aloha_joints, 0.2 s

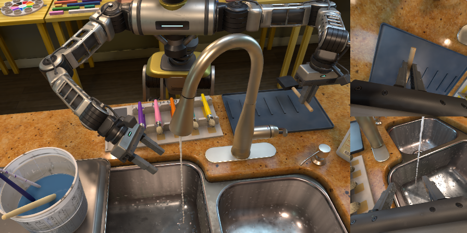R joints 77 32 -78 79 -69 49 -53, 564 -15 966, 19 77 -61, 98 -14 14, 64. L joints 90 97 -78 112 99 -97 -146, 322 440 994, 5 -10 -99, 29 -95 11, 10. Torso joints 385. Base. Camera 1045 102 1626, -70 -8 -71, -8 100 -4
[1.569, 1.689, -1.356, 1.962, 1.735, -1.689, -2.548, 0.09, 1.346, 0.567, -1.368, 1.374, -1.198, 0.854, -0.921, 0.58, 0.385, 0.000, 0.000, 0.000]

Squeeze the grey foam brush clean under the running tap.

[1.585, 1.622, -1.295, 2.148, 1.749, -1.700, -2.141, 0.00, 1.370, 0.606, -1.382, 1.439, -1.228, 0.821, -0.934, 0.58, 0.385, 0.000, 0.000, 0.000]
